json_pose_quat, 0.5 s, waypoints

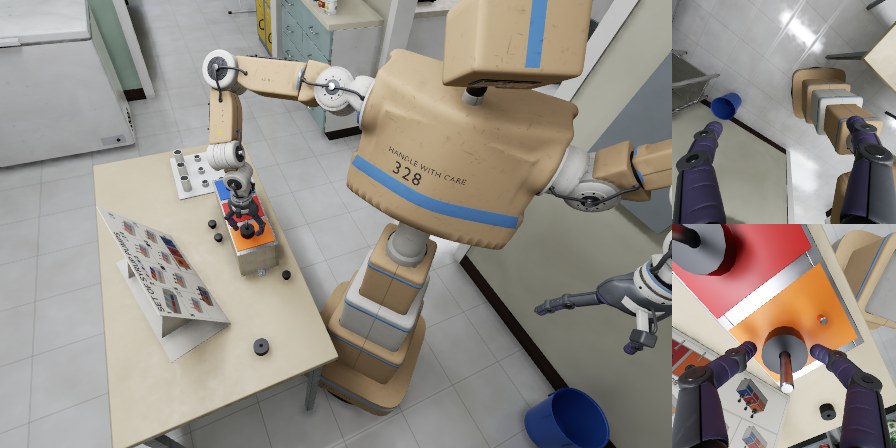R 170 -482 164, 1 1 -100, -22 98 1, 56, tips 0 -37 146, 0 35 146. L 287 332 546, 0 0 -100, 0 -100 0, 126, tips 0 74 146, 0 -74 147. Base. Camera 719 -4 1093, -60 -20 -78, -43 90 10
{"right": {"position": [0.170, -0.482, 0.164], "rotation": [0.003, -0.111, 0.994, 0.004], "gripper": 0.056, "thumb": [0.000, -0.037, 0.146], "index": [0.000, 0.035, 0.146]}, "left": {"position": [0.287, 0.332, 0.546], "rotation": [0.000, 1.000, 0.001, -0.001], "gripper": 0.126, "thumb": [0.000, 0.074, 0.146], "index": [0.000, -0.074, 0.147]}, "base": [0.000, 0.000, 0.000]}

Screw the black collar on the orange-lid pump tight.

{"right": {"rotation": [0.004, -0.617, 0.787, -0.002], "thumb": [0.000, -0.038, 0.146]}, "left": {"thumb": [0.000, 0.075, 0.146]}}
